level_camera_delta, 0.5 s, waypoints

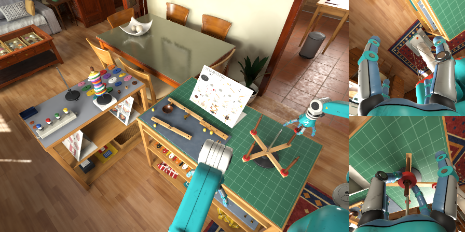R 694 914 672, -5 100 3, -45 1 -89, 32, tips 0 -22 123, 75 0 121, 0 23 123, -76 0 122. L 91 640 237, 0 100 0, 65 0 76, 126, tips 0 73 123, 73 0 123, 0 -73 123, -73 0 123. Base. Camera 1133, -2 76 65, 100 2 0

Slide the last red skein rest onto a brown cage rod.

R504510497525500550486t500508497i501500500m500488495r500500500 L501500499499500499500r500500500 B499500501
